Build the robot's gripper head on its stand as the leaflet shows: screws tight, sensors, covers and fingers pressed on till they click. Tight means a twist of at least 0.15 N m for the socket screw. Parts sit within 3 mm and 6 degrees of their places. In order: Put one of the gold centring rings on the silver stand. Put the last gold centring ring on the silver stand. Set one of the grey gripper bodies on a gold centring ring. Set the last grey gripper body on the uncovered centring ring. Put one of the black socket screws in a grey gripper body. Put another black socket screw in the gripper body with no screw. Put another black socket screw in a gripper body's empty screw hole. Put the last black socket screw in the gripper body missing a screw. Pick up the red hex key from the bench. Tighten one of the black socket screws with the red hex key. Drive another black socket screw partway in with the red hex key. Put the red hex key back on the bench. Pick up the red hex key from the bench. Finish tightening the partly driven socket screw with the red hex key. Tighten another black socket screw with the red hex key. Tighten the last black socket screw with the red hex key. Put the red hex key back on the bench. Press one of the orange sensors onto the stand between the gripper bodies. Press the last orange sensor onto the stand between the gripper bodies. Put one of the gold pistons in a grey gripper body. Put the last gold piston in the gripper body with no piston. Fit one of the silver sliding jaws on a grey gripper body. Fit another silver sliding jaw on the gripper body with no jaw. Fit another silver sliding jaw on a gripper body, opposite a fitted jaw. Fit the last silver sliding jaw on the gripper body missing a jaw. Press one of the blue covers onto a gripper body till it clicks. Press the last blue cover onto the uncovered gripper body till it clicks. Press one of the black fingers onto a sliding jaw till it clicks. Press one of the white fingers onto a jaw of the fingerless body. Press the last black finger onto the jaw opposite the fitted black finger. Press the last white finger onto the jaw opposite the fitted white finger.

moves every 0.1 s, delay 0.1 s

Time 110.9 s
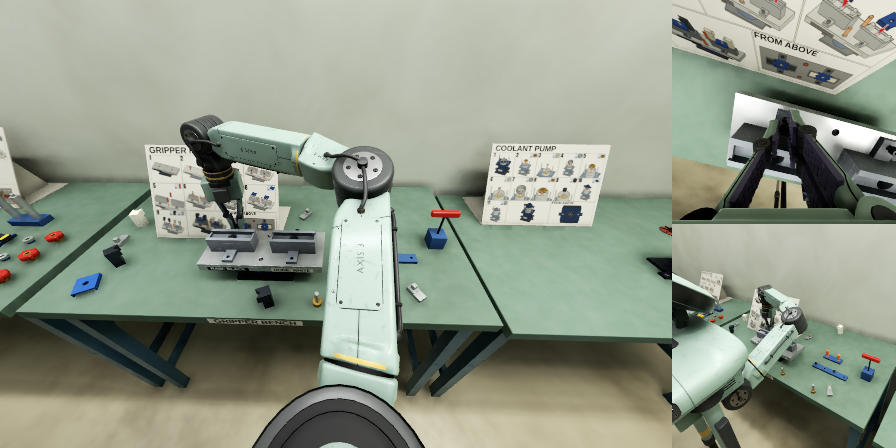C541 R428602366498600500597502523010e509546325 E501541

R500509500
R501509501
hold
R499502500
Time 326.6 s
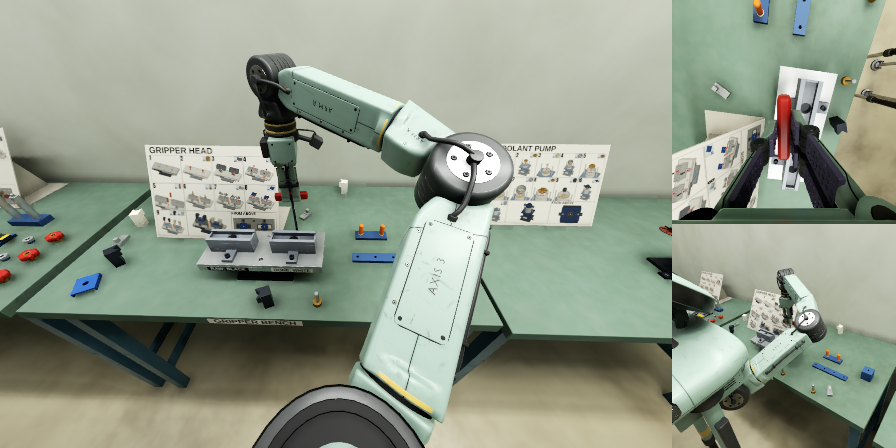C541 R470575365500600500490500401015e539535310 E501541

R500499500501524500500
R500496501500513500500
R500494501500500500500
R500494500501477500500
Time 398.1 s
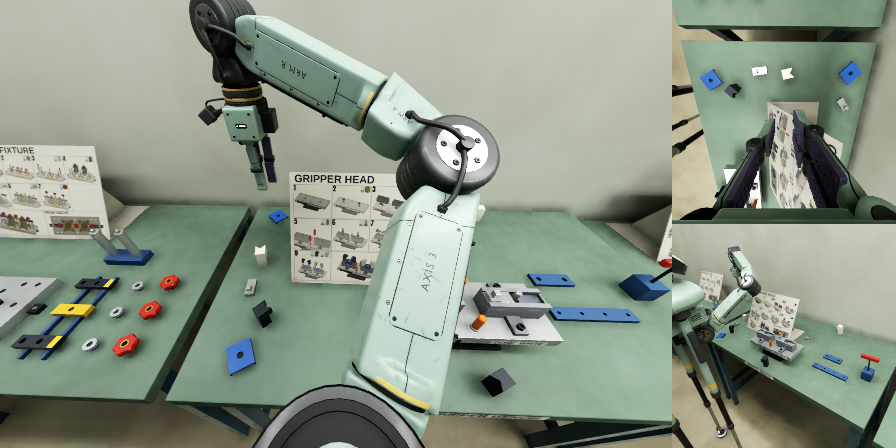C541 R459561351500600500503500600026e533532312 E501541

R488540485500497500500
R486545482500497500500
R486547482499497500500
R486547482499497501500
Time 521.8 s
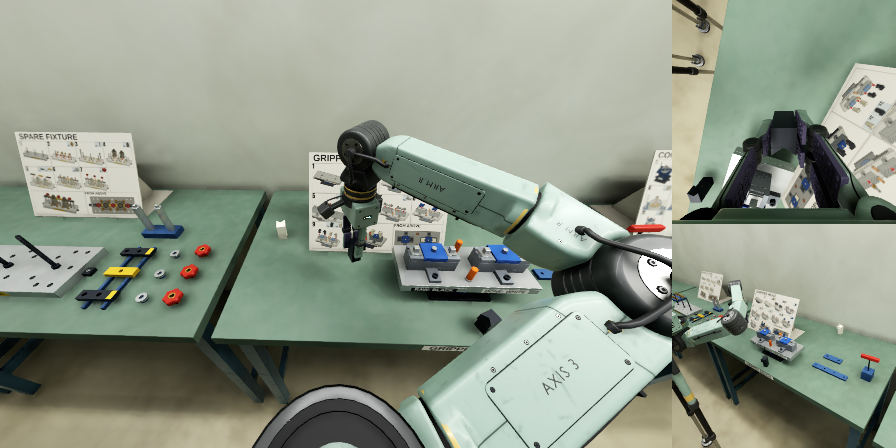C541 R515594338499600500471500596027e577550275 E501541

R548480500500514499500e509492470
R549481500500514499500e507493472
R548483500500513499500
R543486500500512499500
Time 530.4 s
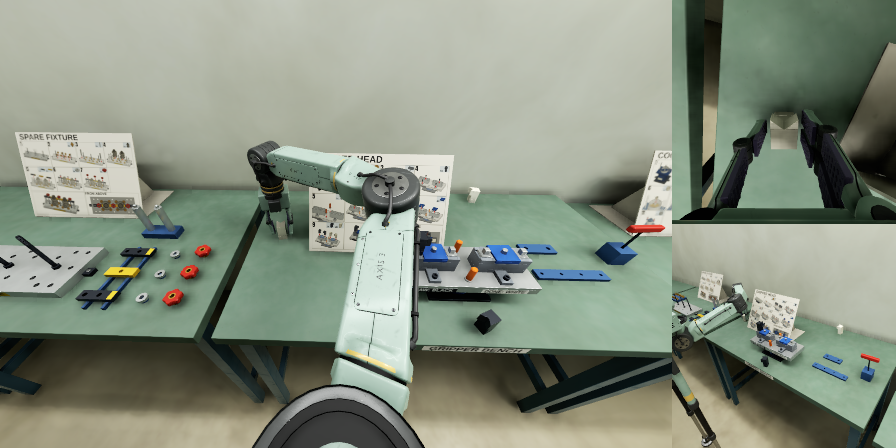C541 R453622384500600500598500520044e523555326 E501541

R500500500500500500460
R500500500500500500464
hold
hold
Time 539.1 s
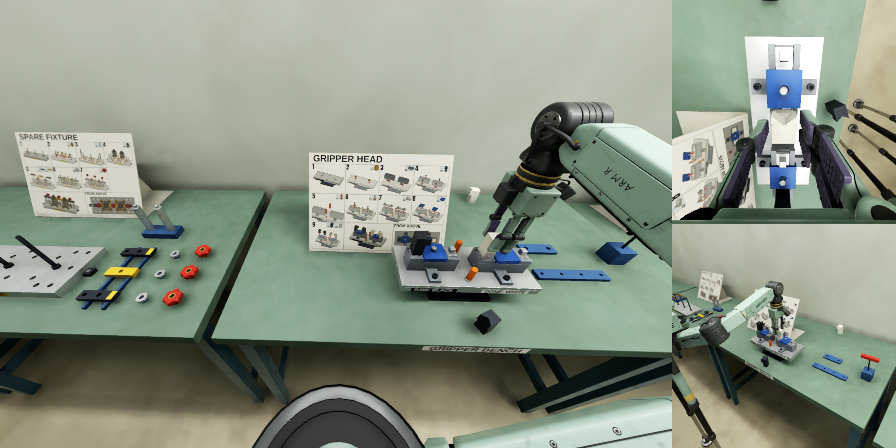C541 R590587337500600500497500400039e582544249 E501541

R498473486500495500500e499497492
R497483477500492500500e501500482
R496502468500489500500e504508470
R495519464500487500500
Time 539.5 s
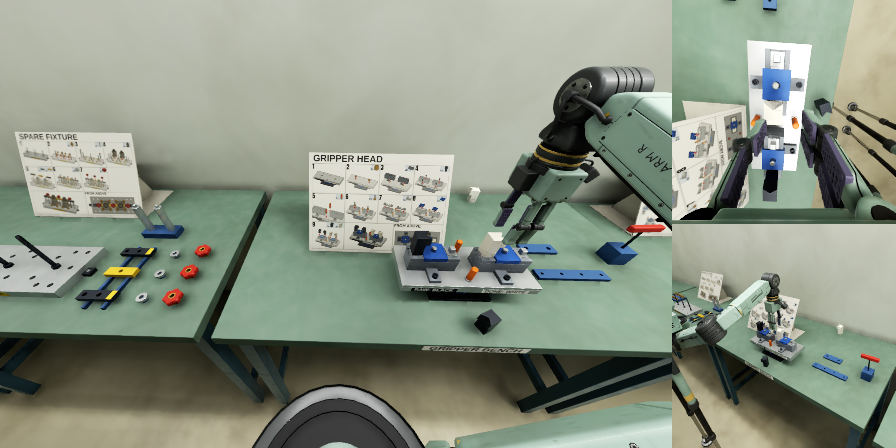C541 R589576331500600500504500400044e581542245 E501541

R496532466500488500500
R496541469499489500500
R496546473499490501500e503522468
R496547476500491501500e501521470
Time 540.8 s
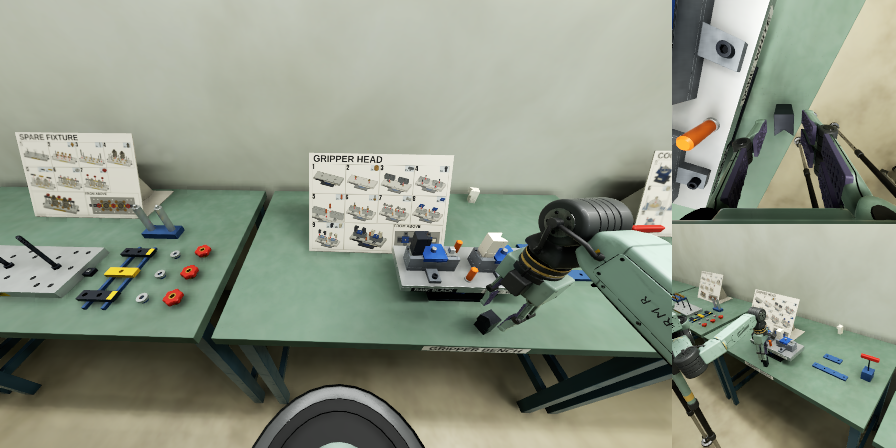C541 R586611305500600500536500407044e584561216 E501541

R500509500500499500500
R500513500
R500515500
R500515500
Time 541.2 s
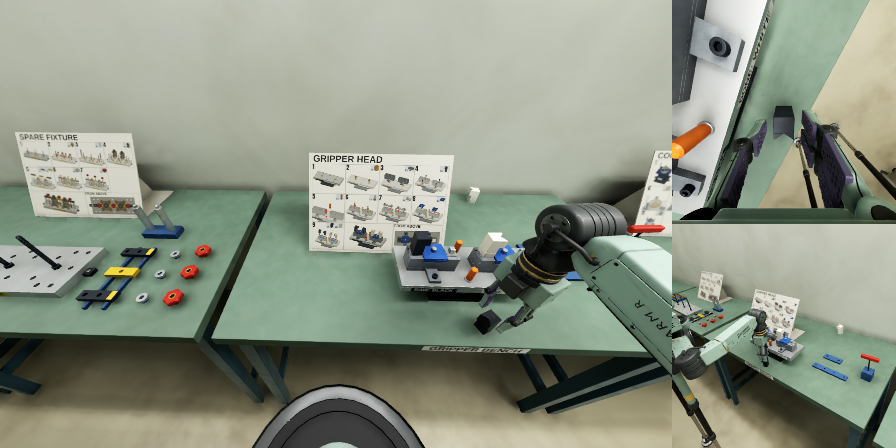C541 R586614305500600500537500407044e584563216 E501541

R500514500
R500512499
R500509500
R500505500
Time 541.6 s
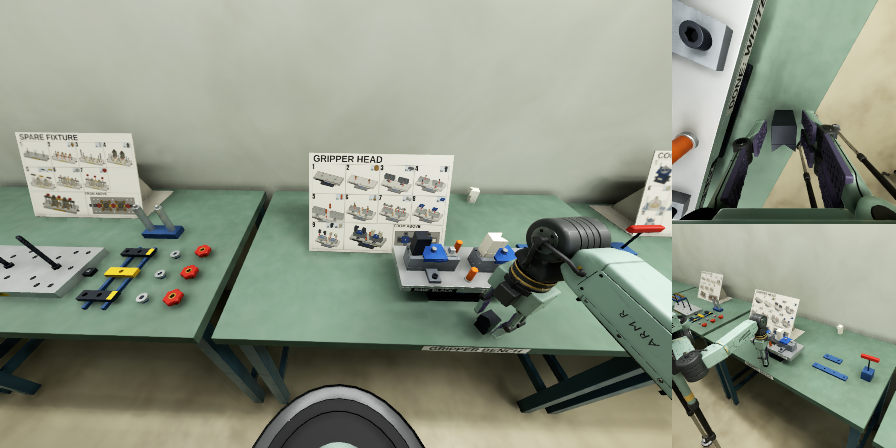C541 R586621305500600500537500407044e584566215 E501541

hold
hold
R500500500500500500460
R500500500500500500460
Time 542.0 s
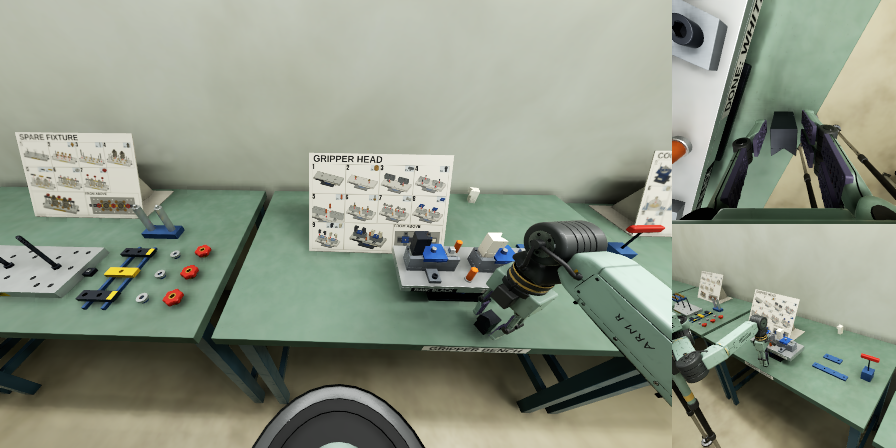C541 R586621305500600500537500407044e584566215 E501541

R500500500500500500460
R500500500500500500463
hold
hold
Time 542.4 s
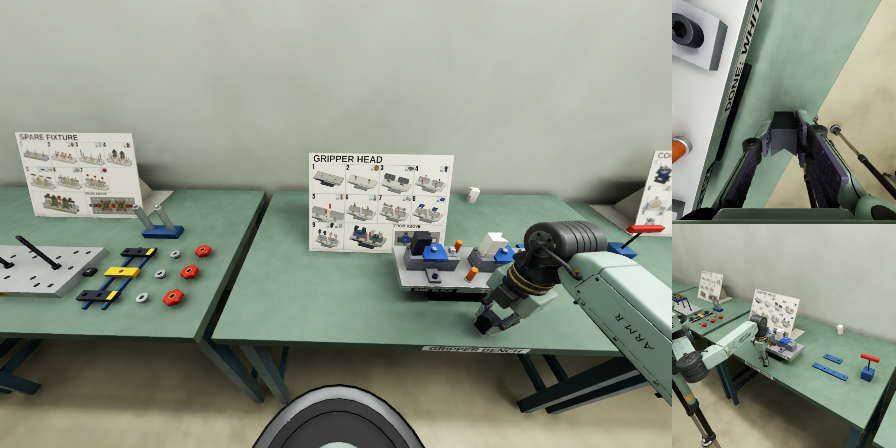C541 R586622305500600500537500407028e584566215 E501541

hold
hold
R500498500
R500487500
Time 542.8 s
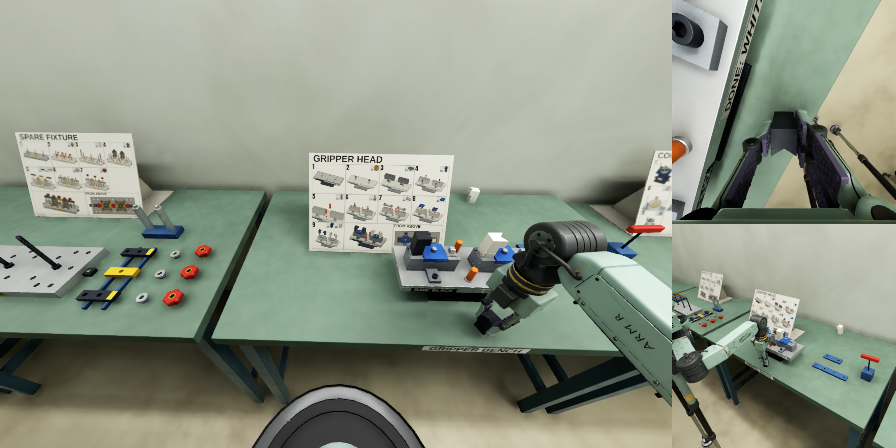C541 R586622305500600500537500407028e584566215 E501541

R500477500
R500481500
R500492500
hold
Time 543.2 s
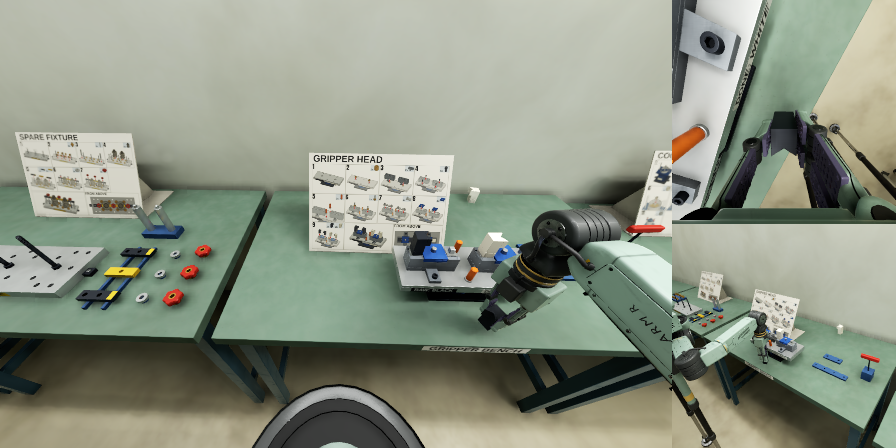C541 R586615305500600500537500407027e584563216 E501541

hold
R499494502
R497487505500502500500
R495477509500504500500
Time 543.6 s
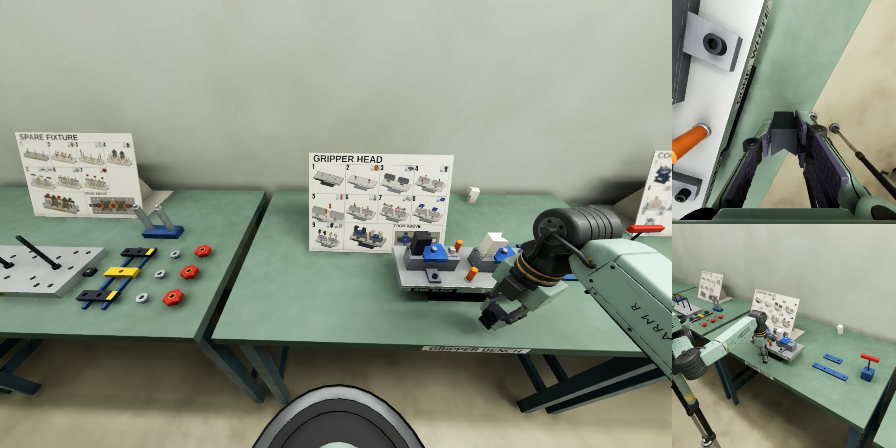C541 R586614306500600500537500407027e584563216 E501541

R493468513500505500500
R492461517500506499500
R490458520500507499500
R488461524500508500500
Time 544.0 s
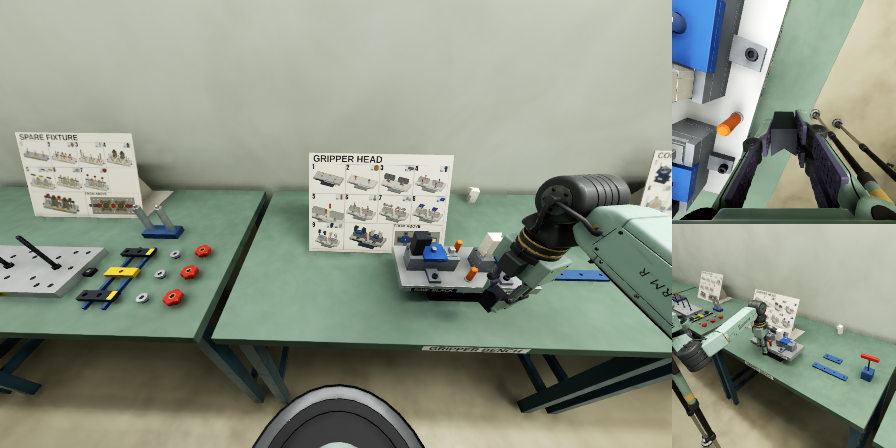C541 R582599312500600500529499404027e583552224 E501541

R486467528500510500500
R483476534501512500500
R480482538501514500500
R481489536500513500500e496490537
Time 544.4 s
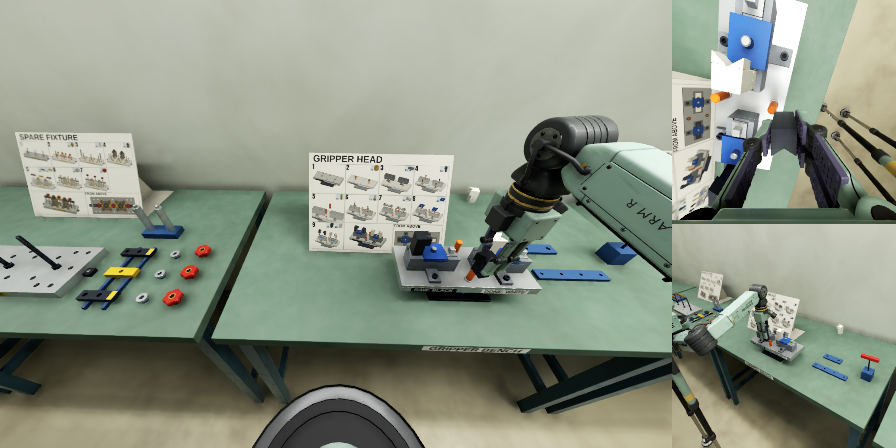C541 R576587325500600500513500401027e582543239 E501541

R485493531500511500500e499500533
R489497522501508500500e500503523
R494499513501505500500
R498500505
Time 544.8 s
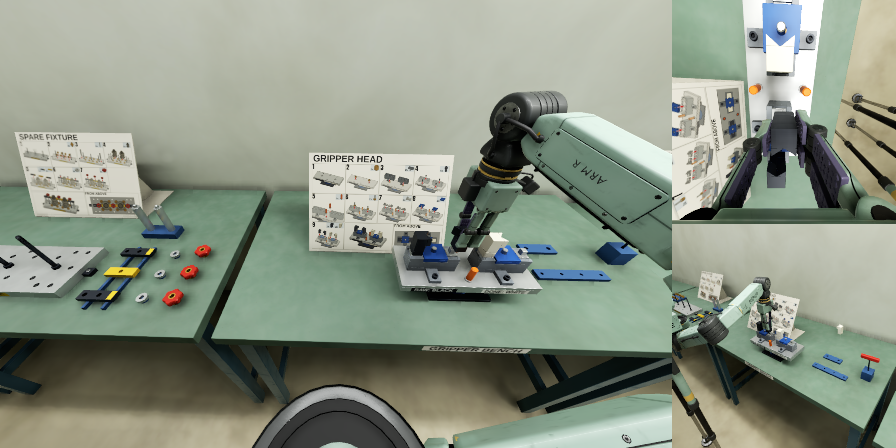C541 R570584337500600500498500400027e581543250 E501541

R499499501
hold
hold
R500502500
R500505500
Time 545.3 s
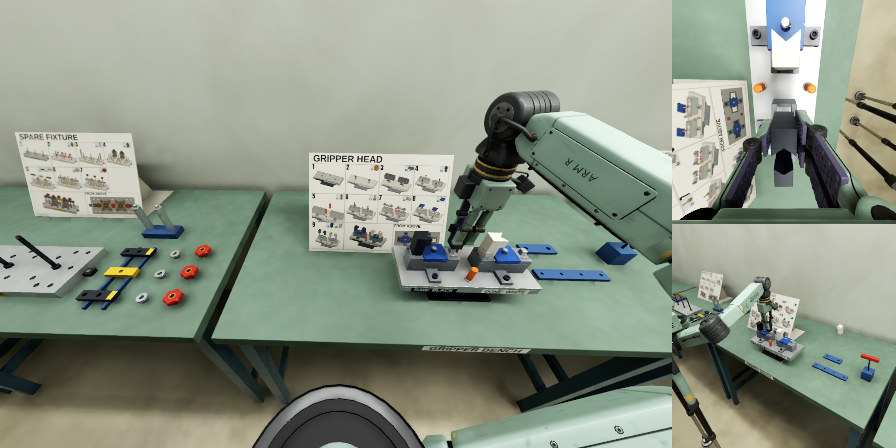C541 R569584338500600500497500400027e581543250 E501541

R500507500
R500507500
R500506500
R500505500
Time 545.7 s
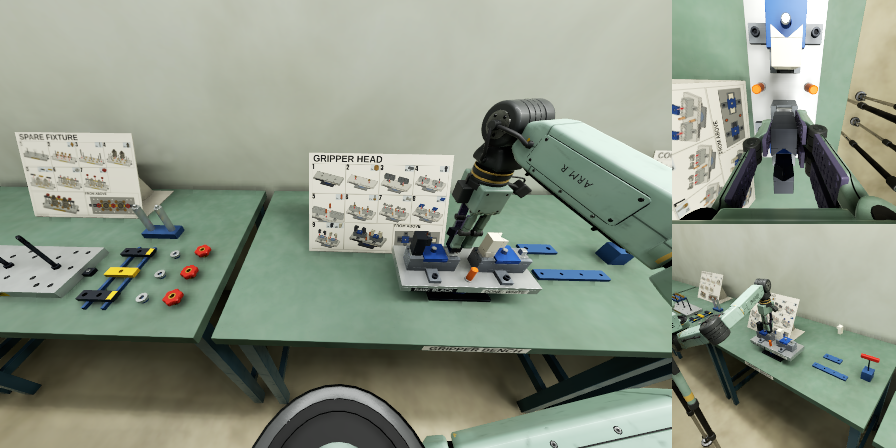C541 R569587338500600500497500400027e582544250 E501541

R500506500
R500505500
R500503500
hold
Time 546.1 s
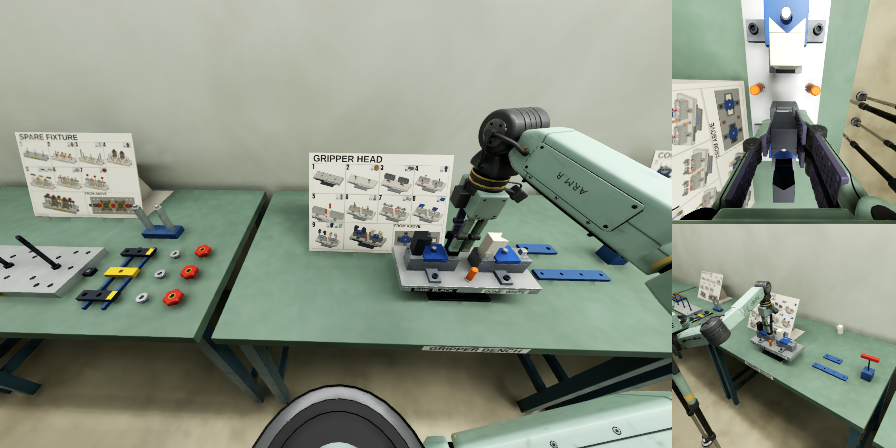C541 R569590338500600500497500400027e582545250 E501541

hold
R500503500
R500505500
R500507500
R500509500
hold
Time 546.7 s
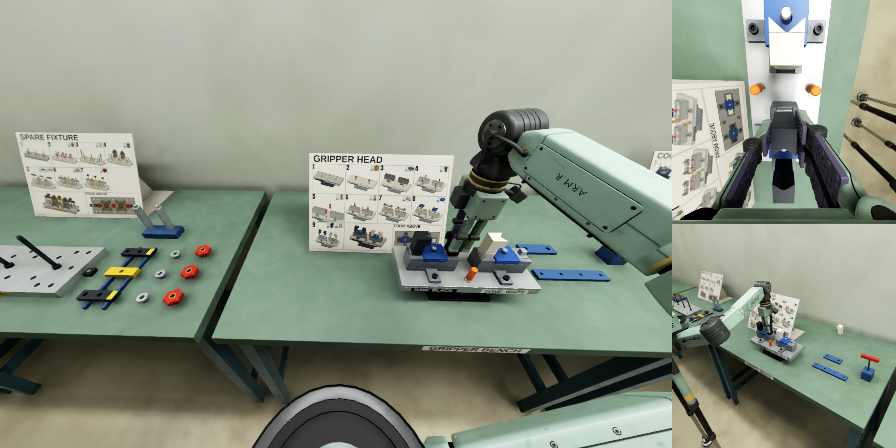C541 R569591338500600501497501400027e583545250 E501541

hold
R500505500
R500502500
R500499500
R500496500
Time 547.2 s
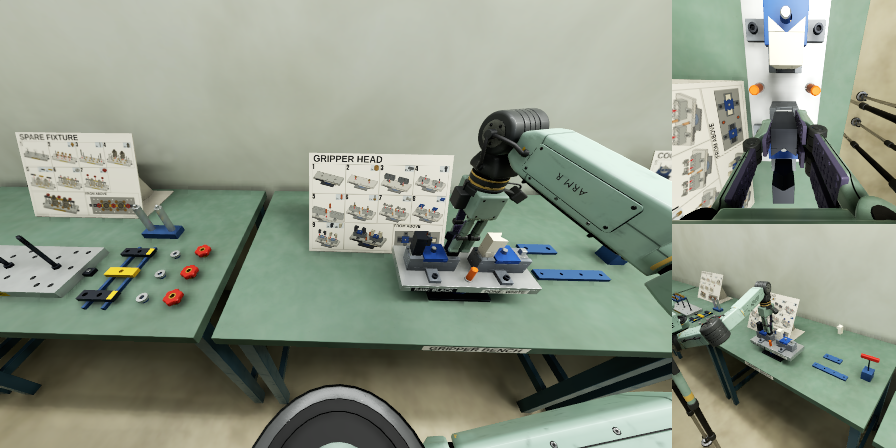C541 R569590338500600500497500400027e582545250 E501541

hold
R500496500
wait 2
R500497500500500500511
hold
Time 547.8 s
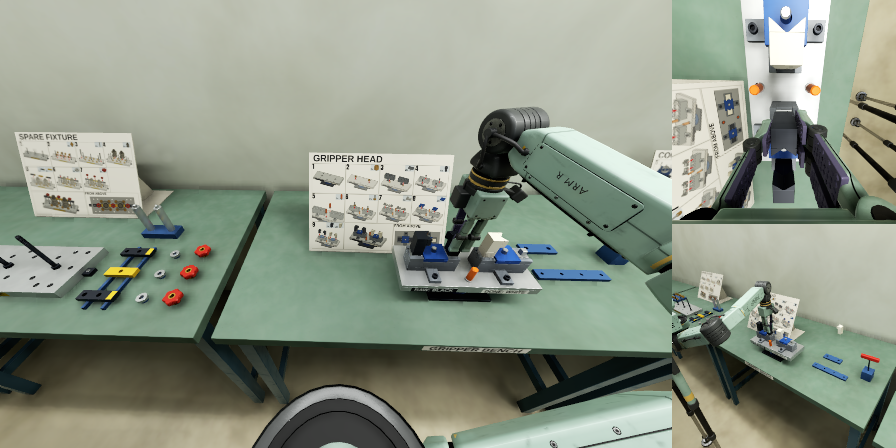C541 R569590338500600500497500400028e582545250 E501541

hold
hold
hold
hold
R500497500
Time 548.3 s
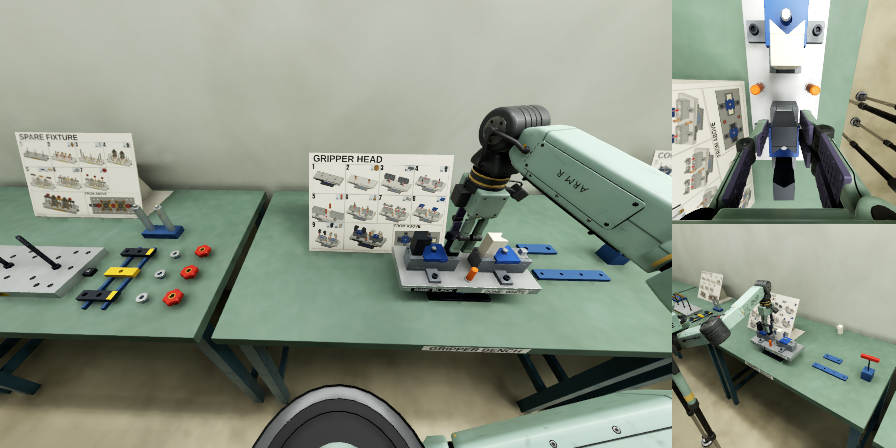C541 R569589338500600500497500400039e582545250 E501541

R500490500
R500482500
R500476500
R500476500e496493503
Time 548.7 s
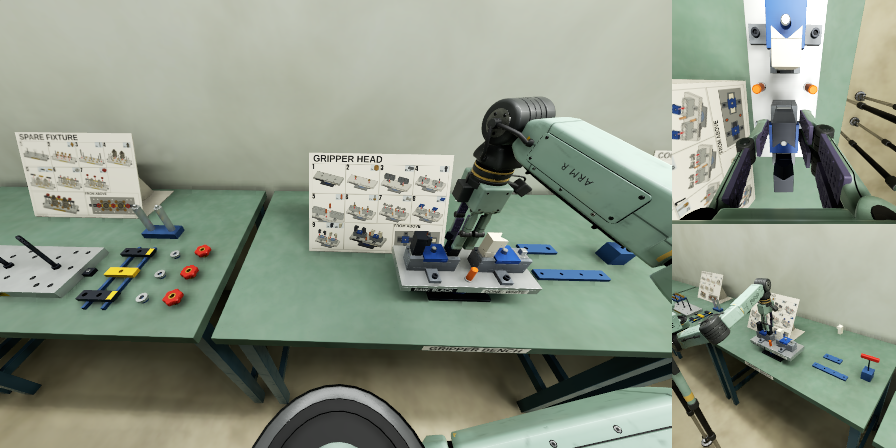C541 R569585338500600500497500400039e581543250 E501541

R500481500e499499504
R500488500e500501503
Re500501501
hold
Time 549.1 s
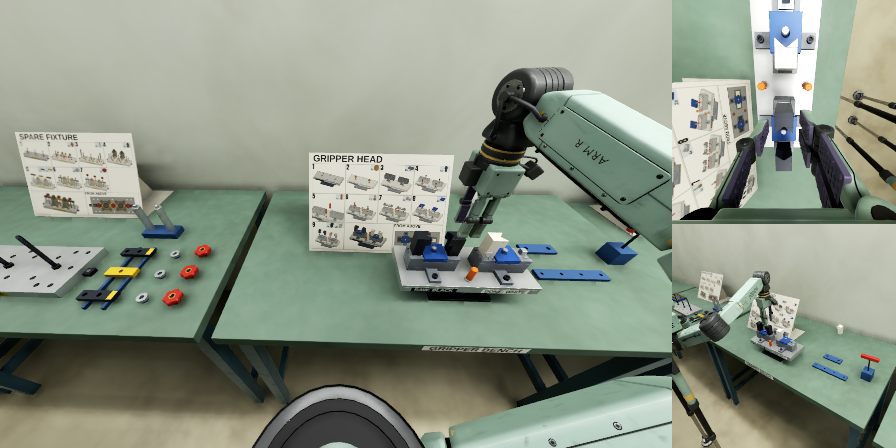C541 R569577338500600500497500400039e580541252 E501541

hold
hold
Re502505502
Re506515505
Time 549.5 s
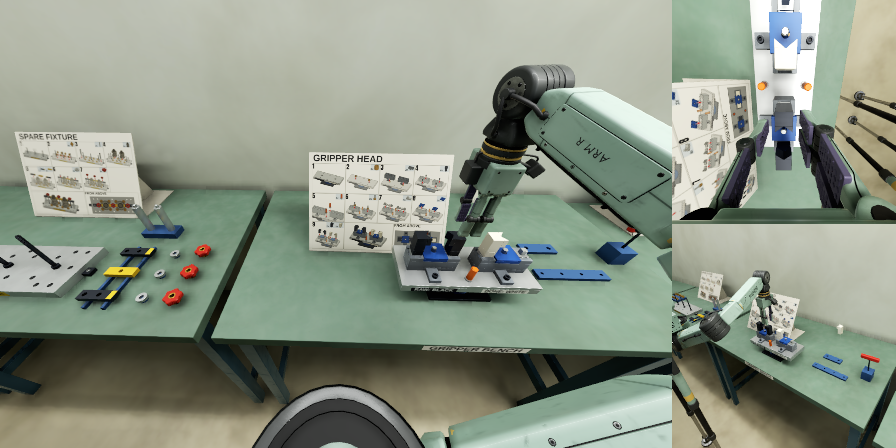C541 R569577338500600500497500400039e580541252 E501541

Re507520508
Re505516507
hold
hold
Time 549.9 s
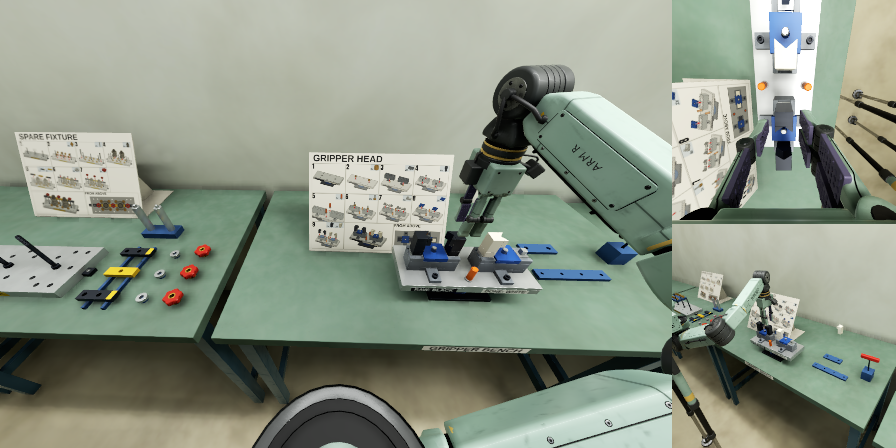C541 R569577338500600500497500400039e583548255 E501541

hold
B501498500
B503493500
B505488500
B507483500
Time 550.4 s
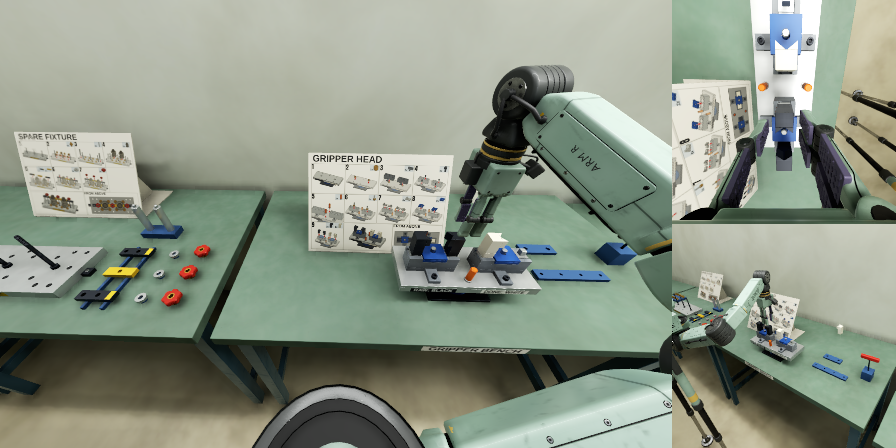C541 R569577338500600500497500400039e584548255 E501541

B509479500
B511475500
B512471500
B513467500
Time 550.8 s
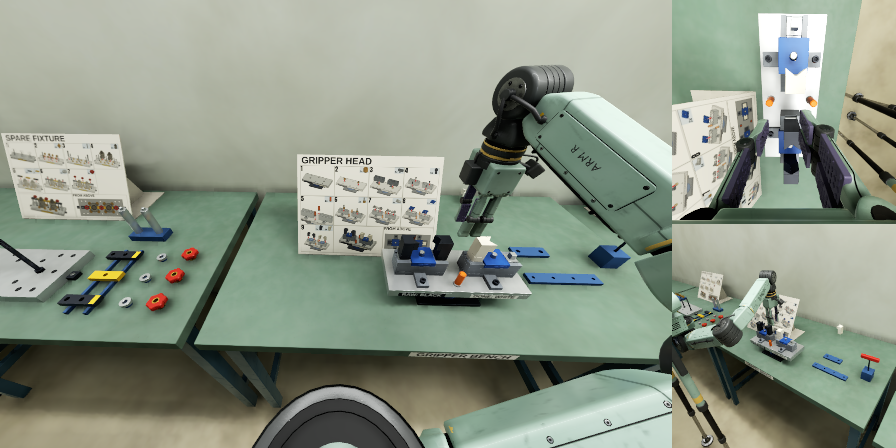C541 R569577338500600500497500400039e585548255 E501541

B514465500
B516463500
B517460500
B517458500
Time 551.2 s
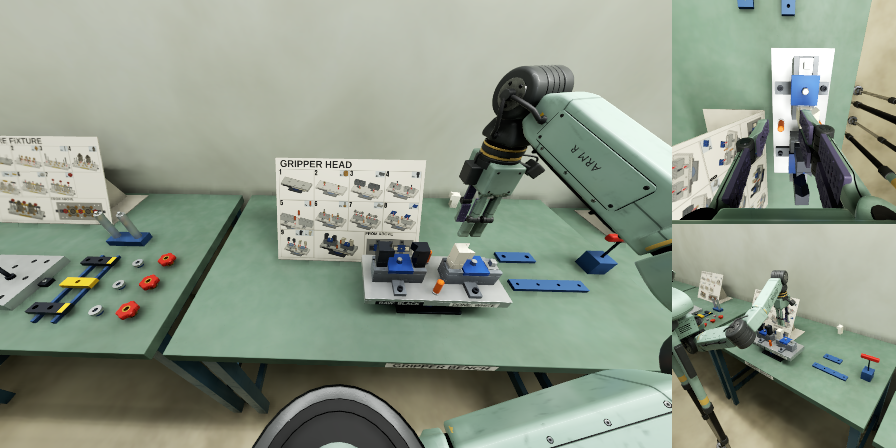C541 R569577338500600500497500400039e583548255 E501541

B517457500
B518456501
B518456501
B518457500
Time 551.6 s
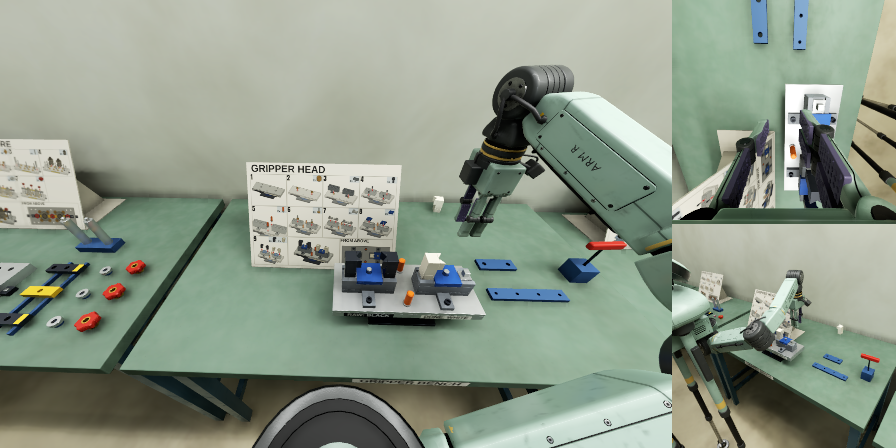C541 R569577338500600500497500400039e583548255 E501541

B518458500
B517459500
B516460500
B515463500
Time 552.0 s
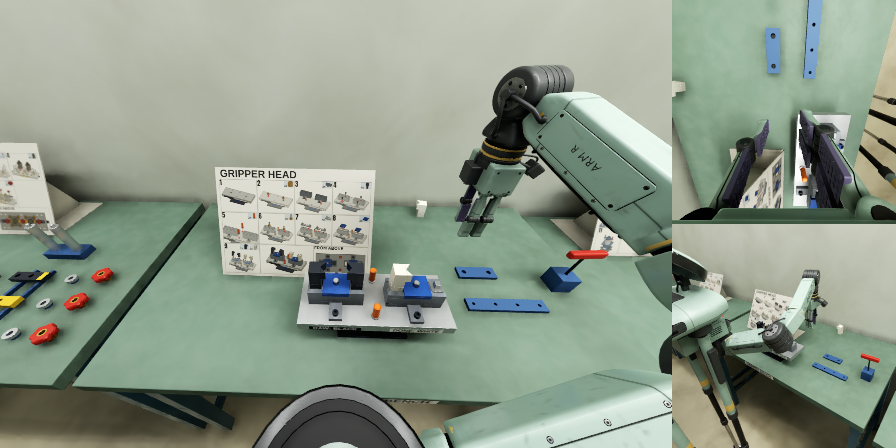C541 R569577338500600500497500400039e585548255 E501541

B514467500
B513470500
B511474500
B509477500
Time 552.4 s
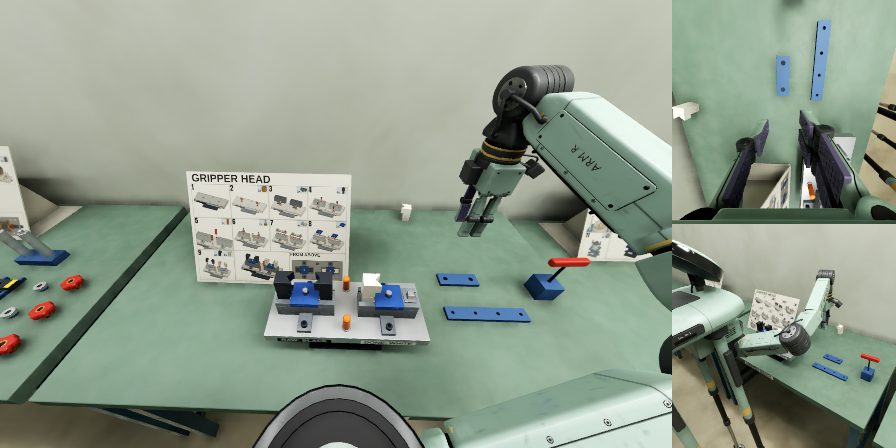C541 R569577338500600500497500400039e583548255 E501541

B507481500
B506485500
B504491500
B502496500
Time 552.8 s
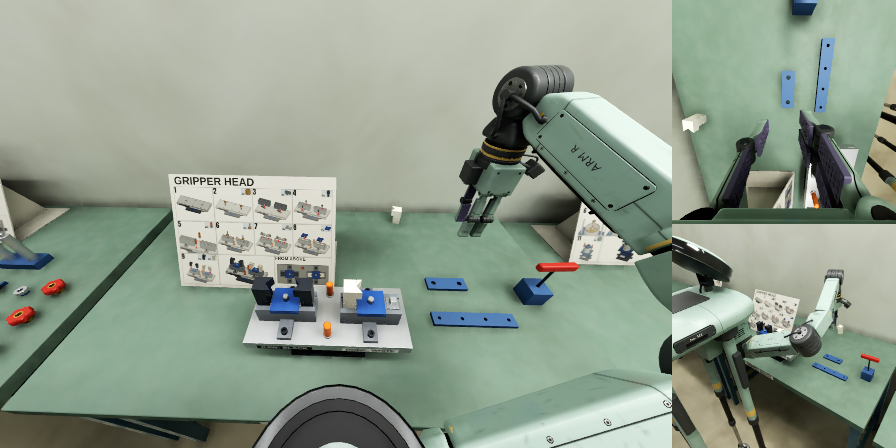C541 R569577338500600500497500400039e583548255 E501541

hold
hold
hold
hold
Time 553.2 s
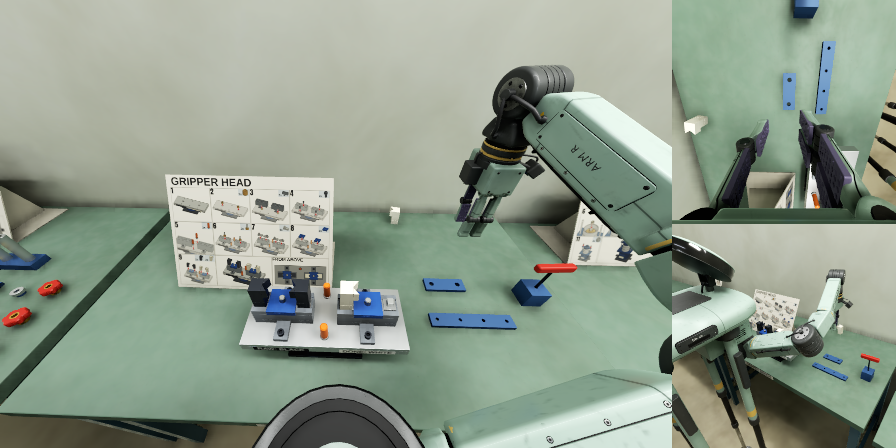C541 R569577338500600500497500400039e583548255 E501541

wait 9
R499502505e498496503
R497505511500501500505e497495507
R494511521500502500500e496498517
R492516530500502500500
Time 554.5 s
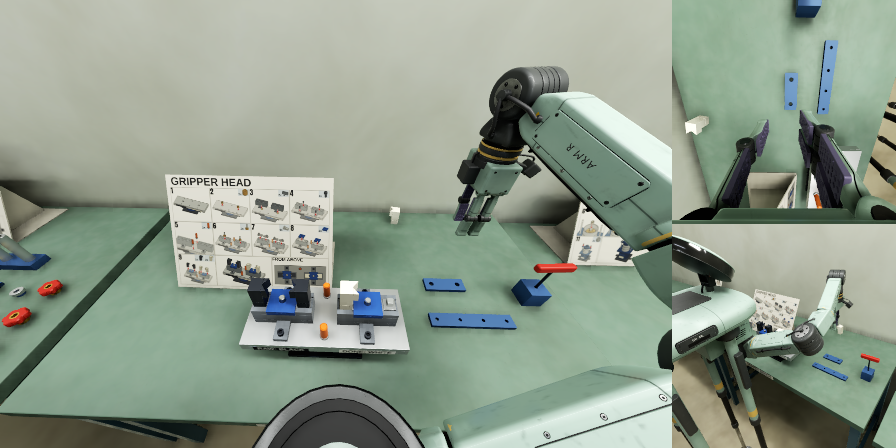C541 R568578341500600500496500400040e582547259 E501541

R490519537500503500500
R489521542500504500500
R488523543501503500500
R488524544501503500500
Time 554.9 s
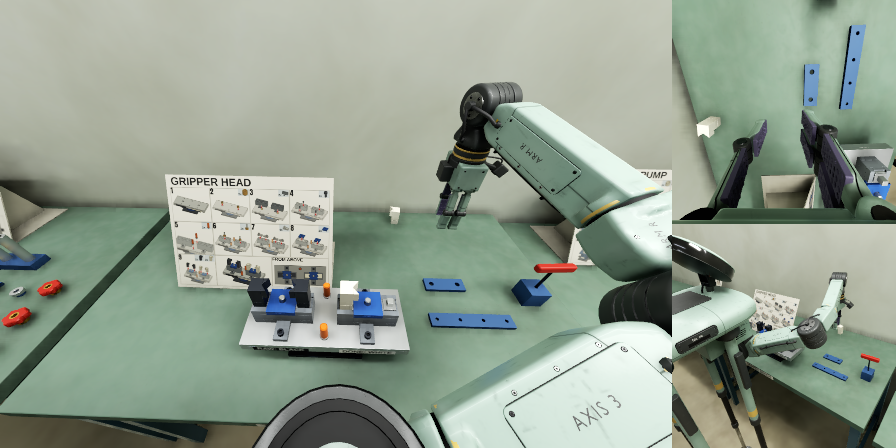C541 R565585355500600499492499400044e579548270 E501541

R489522543501504499500
R488522544501504499500
R488522543501503499500
R488523543501503500500
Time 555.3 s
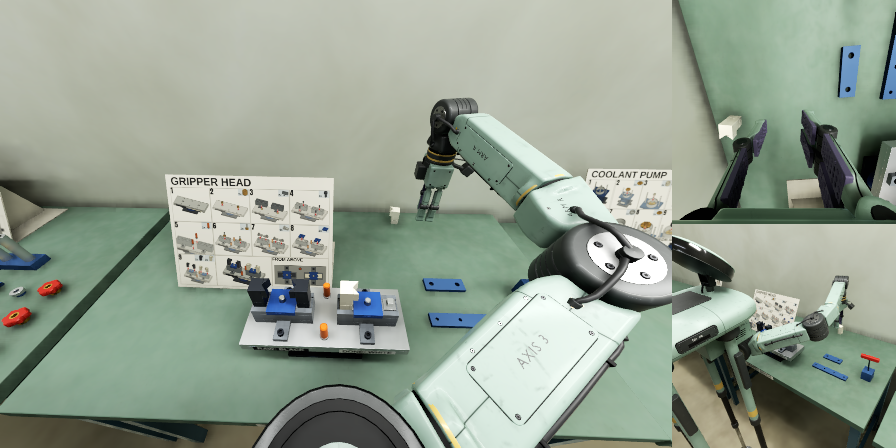C541 R559596376500600499487499401044e570553291 E501541

R488523544501503500500
R489523543501503500500
R490520538501503499500
R491517533501503499500
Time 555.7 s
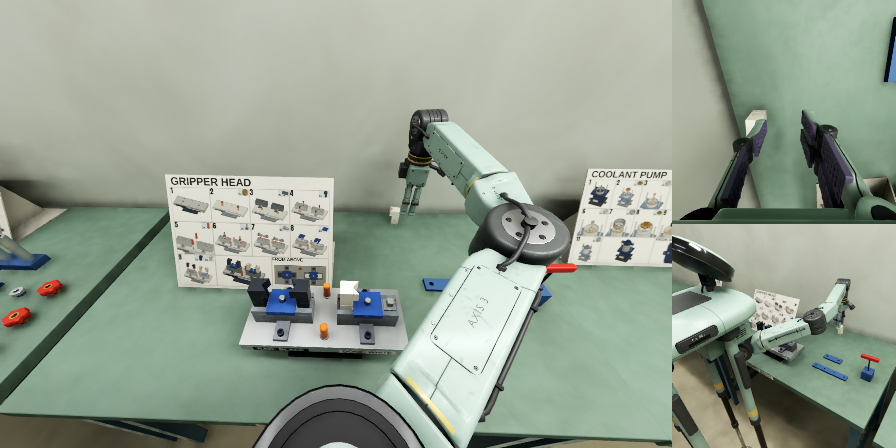C541 R554606394499600499482499402044e557559308 E501541

R494512522
R497507513
R499503506501501500500
hold
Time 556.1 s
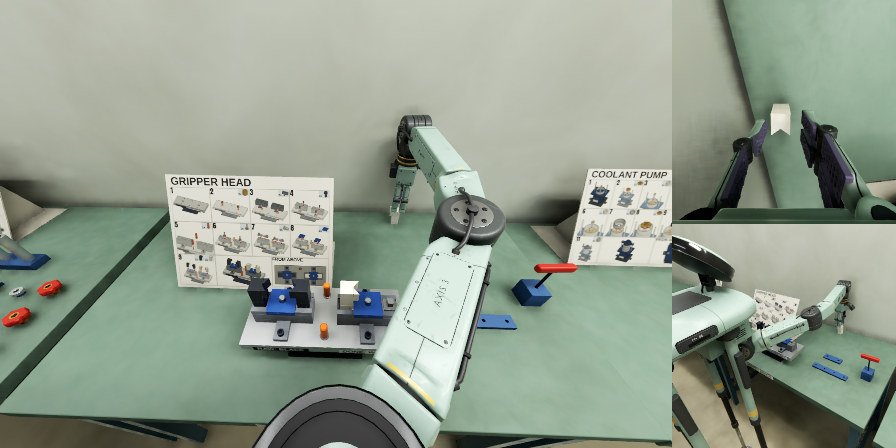C541 R552610402500600499480499402044e551561313 E501541

R500500501
hold
hold
R501504500
R501509500
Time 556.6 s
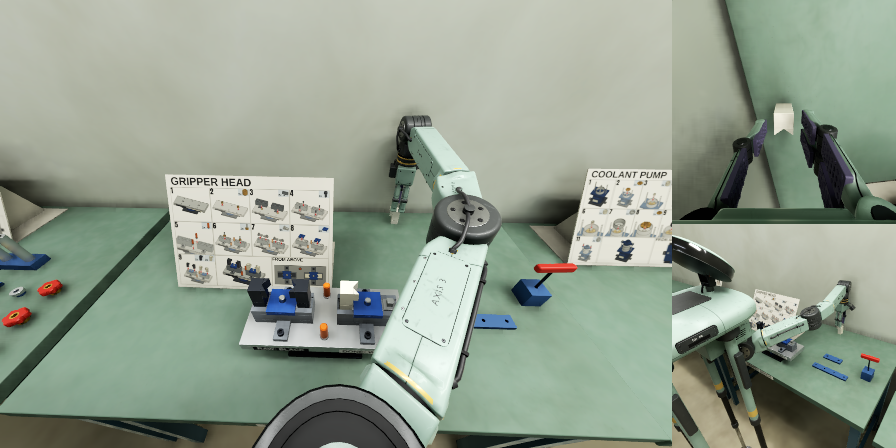C541 R552610403500600500480499402044e550561314 E501541

R501513500
R500514500
R500515500
R500515500
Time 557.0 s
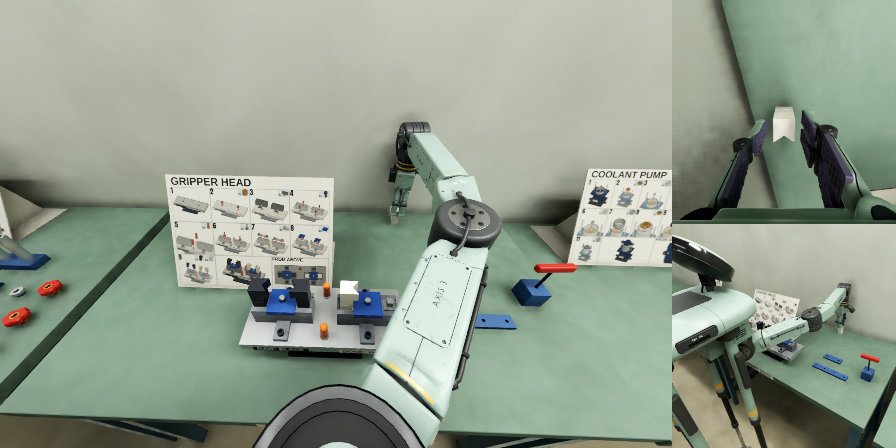C541 R552616403500600500480499402044e551564313 E501541

R500512500
R500509500
hold
hold
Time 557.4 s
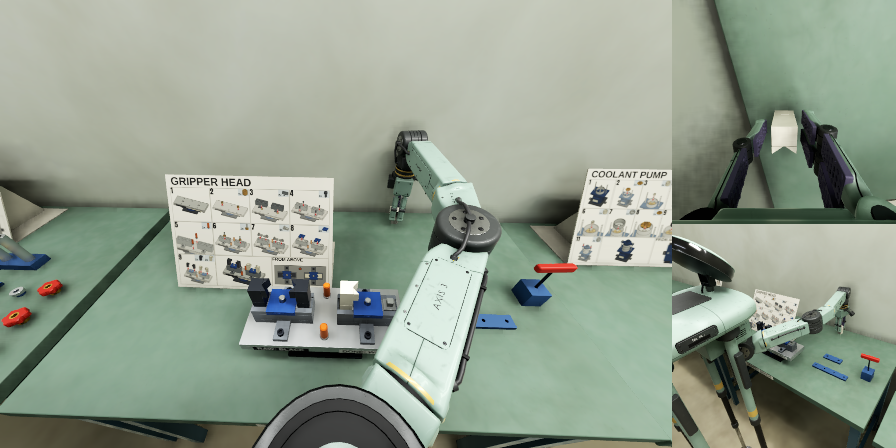C541 R552621403500600500480499402044e552566313 E501541

hold
R500500500500500500460
R500500500500500500460
R500500500500500500460
R500500500500500500461
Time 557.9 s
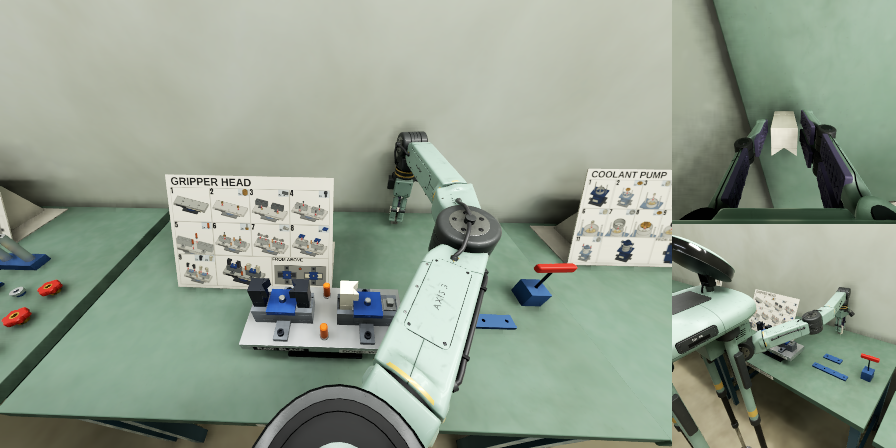C541 R552621403500600500480500402039e552566313 E501541

hold
hold
hold
hold
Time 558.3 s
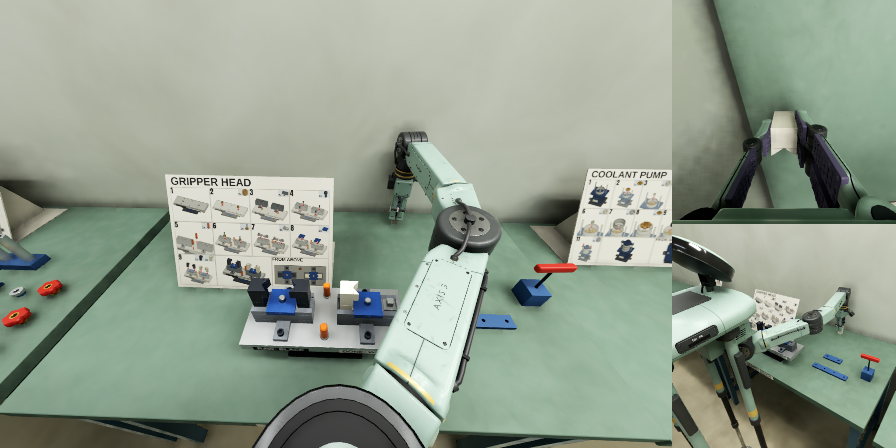C541 R552621403500600500480500402027e552566313 E501541

hold
hold
R500493500
R500481500
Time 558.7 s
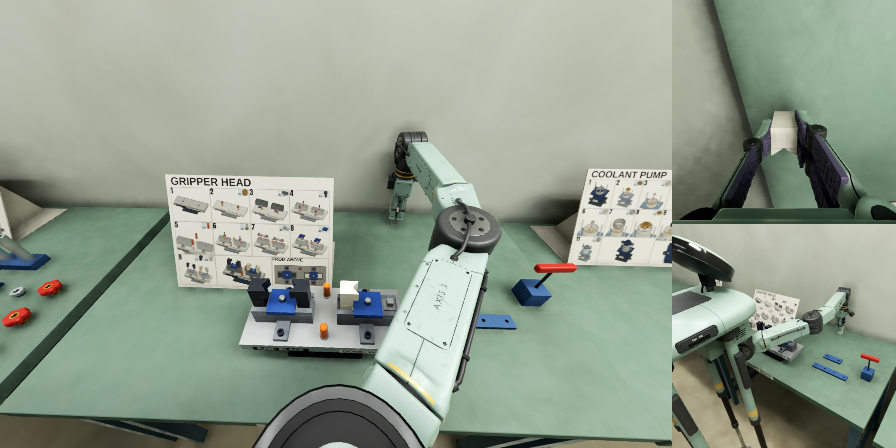C541 R552621403500600499480499402027e552566313 E501541

R500479500
R500488500
hold
hold
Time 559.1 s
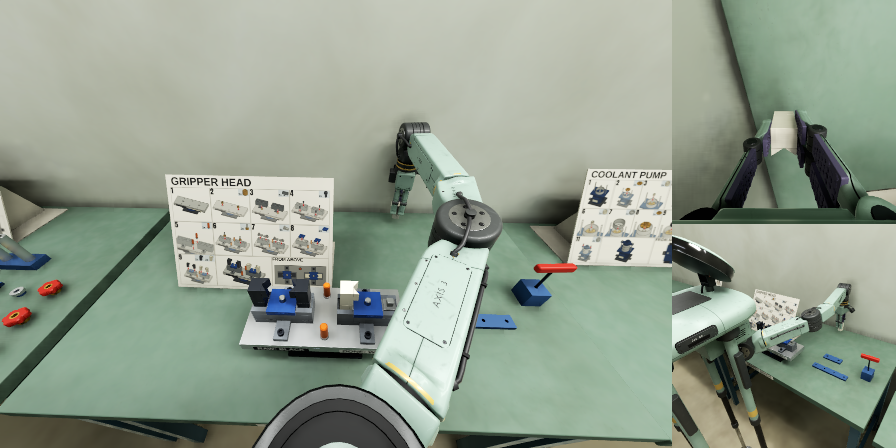C541 R553615403500600500480500402027e551563314 E501541

hold
R498497494
R496495486500499500500
R494491475
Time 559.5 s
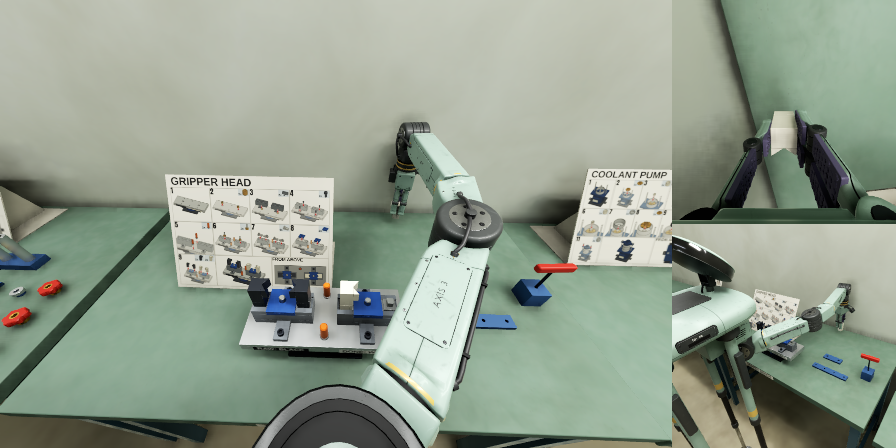C541 R552614401500600500480500402027e554562311 E501541

R491487464500498500500
R488485455e534492463
R487483450499497501500
R487483449
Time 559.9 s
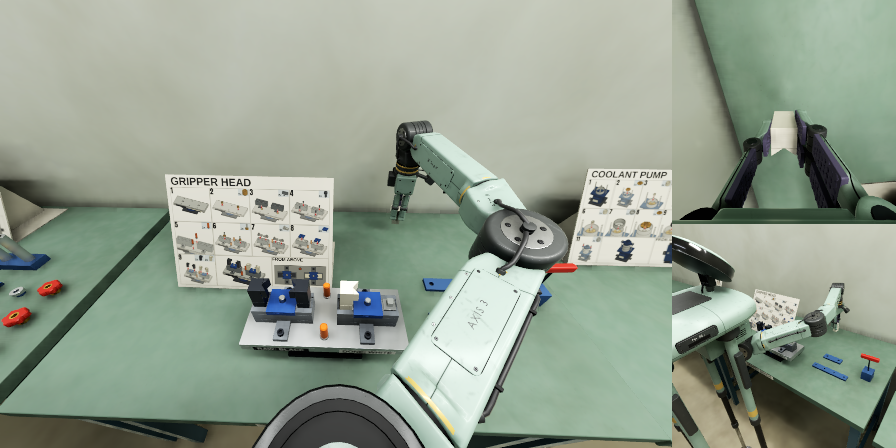C541 R548609388501600501482501402027e565559299 E501541

R486483448498497501500
R485482447498497501500
R486482448499497501500
R486482448499497501500
